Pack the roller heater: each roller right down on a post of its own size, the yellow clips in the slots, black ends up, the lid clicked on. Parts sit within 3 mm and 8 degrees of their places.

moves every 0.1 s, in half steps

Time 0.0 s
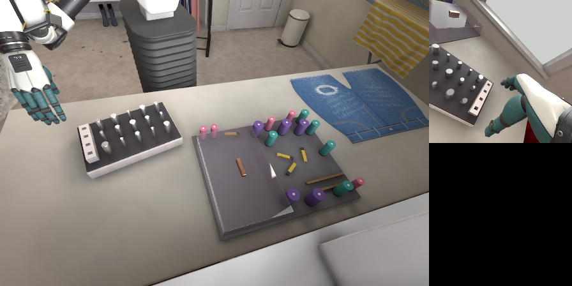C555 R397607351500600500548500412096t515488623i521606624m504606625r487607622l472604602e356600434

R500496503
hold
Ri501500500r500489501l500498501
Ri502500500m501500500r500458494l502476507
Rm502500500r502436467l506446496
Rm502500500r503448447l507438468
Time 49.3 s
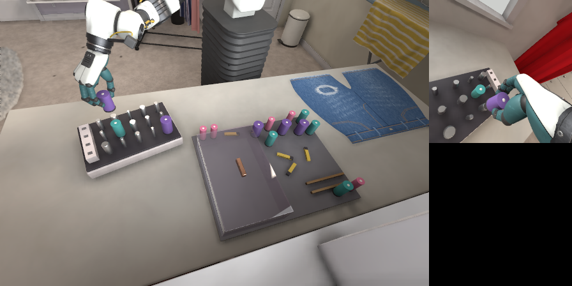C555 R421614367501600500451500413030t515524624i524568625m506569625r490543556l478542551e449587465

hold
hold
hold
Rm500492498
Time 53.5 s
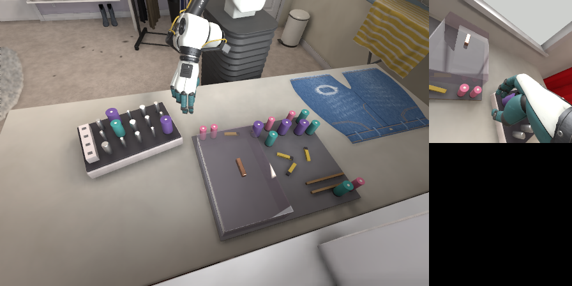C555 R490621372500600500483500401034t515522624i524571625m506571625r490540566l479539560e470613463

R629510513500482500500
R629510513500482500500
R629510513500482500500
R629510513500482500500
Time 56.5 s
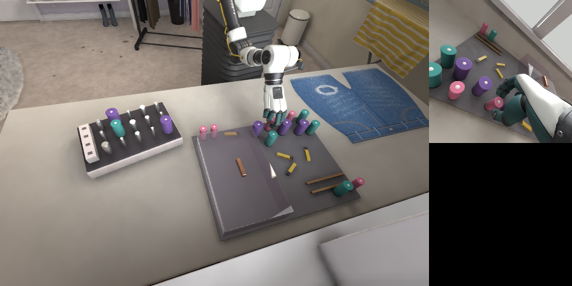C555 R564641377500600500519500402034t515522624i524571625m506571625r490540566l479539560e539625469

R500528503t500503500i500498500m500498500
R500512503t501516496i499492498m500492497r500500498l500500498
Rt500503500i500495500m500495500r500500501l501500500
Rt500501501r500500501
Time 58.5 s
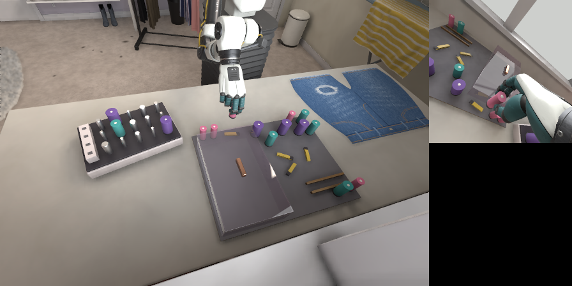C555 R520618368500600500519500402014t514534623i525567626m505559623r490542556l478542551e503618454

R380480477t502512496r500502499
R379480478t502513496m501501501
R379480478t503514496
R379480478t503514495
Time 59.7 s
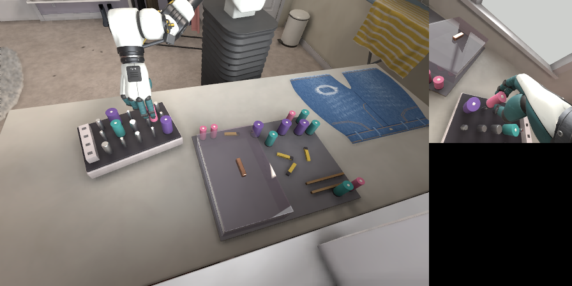C555 R457614355501600500519500402013t515535623i525566626m506558624r490543556l478542551e466592452

R486508501t503517494i496483495m501500500
Rt503515495i496484495m500501500
Rt503513496i496485496m500501501
Rt502506498i498489497m500503501
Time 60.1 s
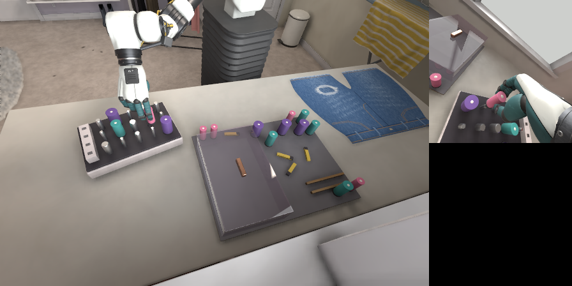C555 R456615355501600500519500402014t515534623i524567626m506559624r490543556l478542551e466592452

hold
Rt502506498
Rt502508498i498487496m501500500
Rt503512497i497487496m500497499
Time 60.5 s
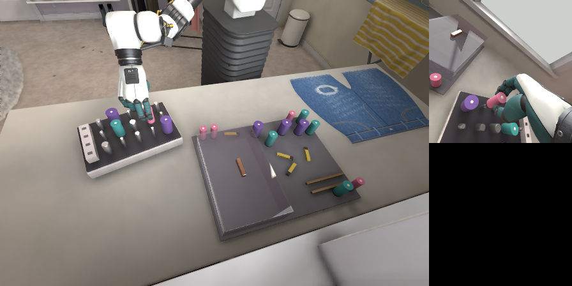C555 R456615354501600500519500402016t515532623i524565626m507561625r490543556l478542551e466592452

Rt503515496i497486496m500496499
Rt503516495
Rm500498499
Rt503515495
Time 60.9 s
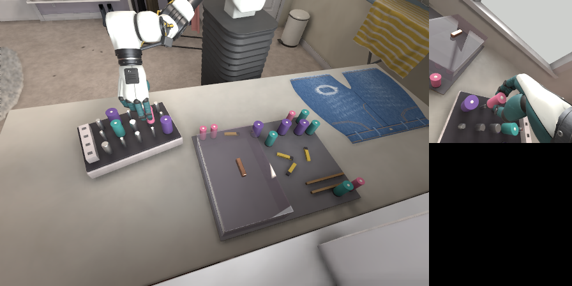C555 R456615354500600500519500402016t515532624i523565626m506560625r490543556l478542551e466592452

R502494504
hold
hold
R500510506497500497500
R498526506494500498500
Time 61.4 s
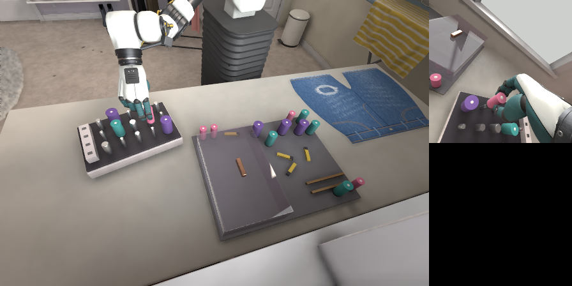C555 R456615354501600499519499402016t515532624i523566626m506560625r490543556l478542551e466592452

R496540507494500498500
R499544504
R502554504
R503558503t502512497i499489497m500499500
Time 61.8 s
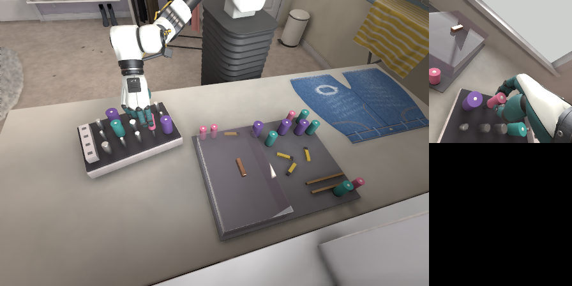C555 R455624355502600497519497402016t515532624i523566626m506560625r490543556l478542551e463596456

R502554504t501504499i500496499
R502540504t500499500i500501500m500501500
R502520504
hold
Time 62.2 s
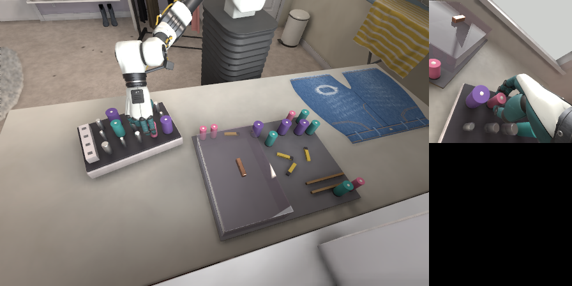C555 R455633355502600497519497402019t515531624i524567626m506561625r490543556l478542551e463599458

hold
hold
R502494504t501494500i500505500m500508500r500498502l500499502
Rt501492500i500505499m500510500r500499504l500499503
R502492504r500498507l501497504
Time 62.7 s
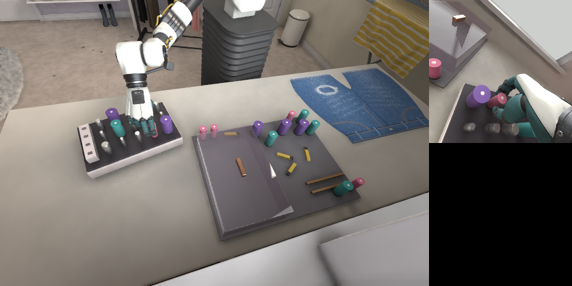C555 R455633355502600497519497402028t515526624i524570626m506568625r490542558l478541552e463599458

R500488503t500498500i500500499m500503500l501499505
R499470504i500498500m500499500r500500504
R503450505t499493500i500506500m500506500r500500502l500500503
R522434508500496500500r500500502
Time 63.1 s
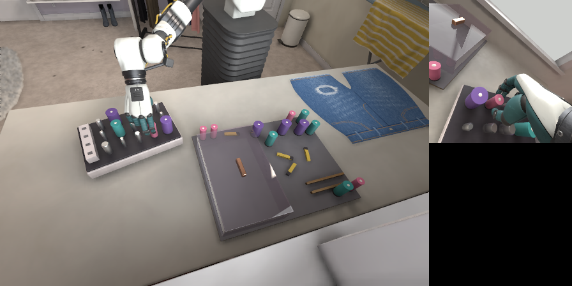C555 R455629355502600497519497402033t515523624i524571625m506571625r490541563l479539557e463598457

R546434511500490500500l500500502
R578450514500484500500
R602472519502480501500r500499501
R617492521502476501500
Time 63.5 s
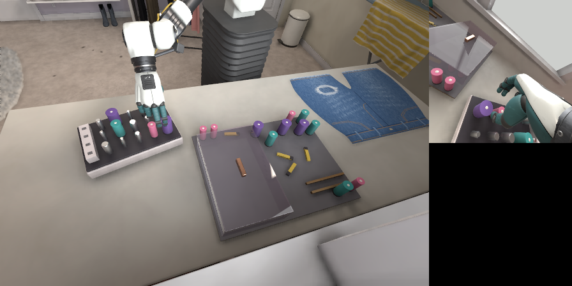C555 R468620357502600497528497404046t515516624i524578625m506577625r490541565l478539559e464598457

R619498521502474501500r500499501
R619504521500474500500
R619506521500476500500
R619506521500476500500
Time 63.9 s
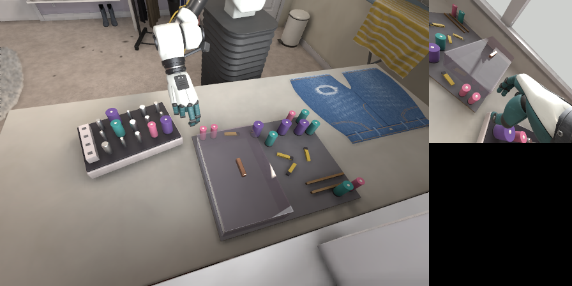C555 R490621360501600498543498410046t515516624i524578625m506577625r490540566l478539559e472605455

R619506521502474501500
R618506519502474501500
R618508519502474501500
R619506521500476500500
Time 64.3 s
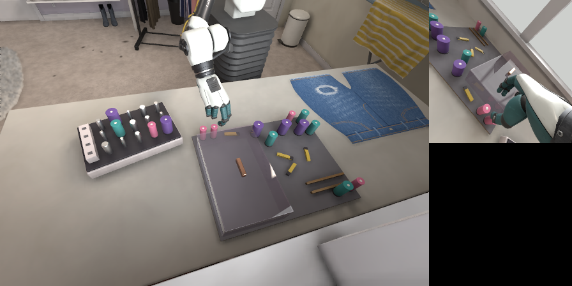C555 R512623363501600499558499418046t515516624i524578625m506577625r490540566l478539559e487611453

R619506521500476500500
R617506521500476500500
R615508519502474501500
R609520520502476501500
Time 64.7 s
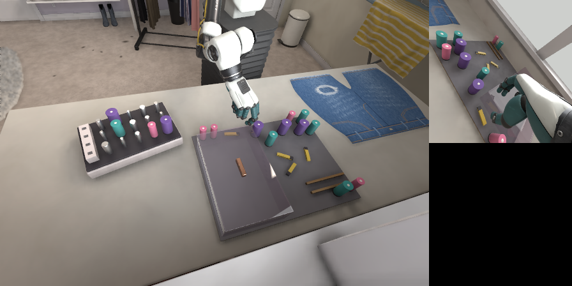C555 R535625367501600500570499429046t515516624i524578625m506577625r490540566l478539559e504615451

R599530516502480501500
R572536514500486500500
R543530508500490500500
R516518506
